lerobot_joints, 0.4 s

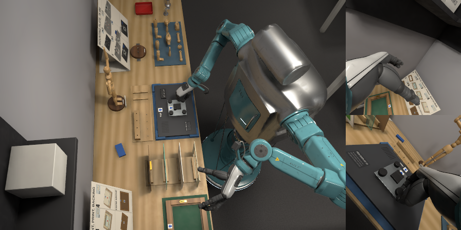R joints -23 48 -21 125 -3 -56 57, 288 -291 55, -2 0 -100, 100 -9 -2, 9, tips 13 30 124, 15 64 125, 7 44 70. L joints -16 120 45 125 65 -72 156, 510 309 609, 79 -37 -49, -37 -92 11, 96, tips 15 12 123, 21 -106 124, 4 -106 125. Torso joints 392. Base. Camera 705 472 1591, -19 -40 -90, -92 38 3
{"right_j1.pos": -23.1, "right_j2.pos": 47.6, "right_j3.pos": -21.3, "right_j4.pos": 125.2, "right_j5.pos": -2.8, "right_j6.pos": -55.8, "right_j7.pos": 57.0, "right_grip.pos": 9, "right_thumb_x.pos": 13.0, "right_thumb_y.pos": 29.9, "right_thumb_z.pos": 123.9, "right_index_x.pos": 15.0, "right_index_y.pos": 63.9, "right_index_z.pos": 125.4, "right_middle_x.pos": 6.8, "right_middle_y.pos": 43.9, "right_middle_z.pos": 69.7, "left_j1.pos": -16.0, "left_j2.pos": 120.0, "left_j3.pos": 45.3, "left_j4.pos": 124.9, "left_j5.pos": 64.6, "left_j6.pos": -71.6, "left_j7.pos": 155.9, "left_grip.pos": 100, "left_thumb_x.pos": 15.2, "left_thumb_y.pos": 12.0, "left_thumb_z.pos": 123.1, "left_index_x.pos": 21.2, "left_index_y.pos": -105.6, "left_index_z.pos": 124.2, "left_middle_x.pos": 4.1, "left_middle_y.pos": -106.2, "left_middle_z.pos": 125.3, "t1.pos": 392.2, "forward.pos": 0.0, "left.pos": 0.0, "turn_left.pos": 0.0}

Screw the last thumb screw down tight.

{"right_j1.pos": -23.0, "right_j2.pos": 47.4, "right_j3.pos": -21.5, "right_j4.pos": 125.3, "right_j5.pos": -2.8, "right_j6.pos": -55.9, "right_j7.pos": 56.9, "right_grip.pos": 14, "right_thumb_x.pos": 3.4, "right_thumb_y.pos": 28.1, "right_thumb_z.pos": 123.9, "right_index_x.pos": 27.1, "right_index_y.pos": 64.6, "right_index_z.pos": 125.3, "right_middle_x.pos": 6.8, "right_middle_y.pos": 43.8, "right_middle_z.pos": 69.8, "left_j1.pos": -16.0, "left_j2.pos": 120.0, "left_j3.pos": 45.3, "left_j4.pos": 124.9, "left_j5.pos": 64.6, "left_j6.pos": -71.6, "left_j7.pos": 155.9, "left_grip.pos": 100, "left_thumb_x.pos": 15.2, "left_thumb_y.pos": 12.0, "left_thumb_z.pos": 123.1, "left_index_x.pos": 21.2, "left_index_y.pos": -105.6, "left_index_z.pos": 124.2, "left_middle_x.pos": 4.1, "left_middle_y.pos": -106.2, "left_middle_z.pos": 125.3, "t1.pos": 392.2, "forward.pos": 0.0, "left.pos": 0.0, "turn_left.pos": 0.0}
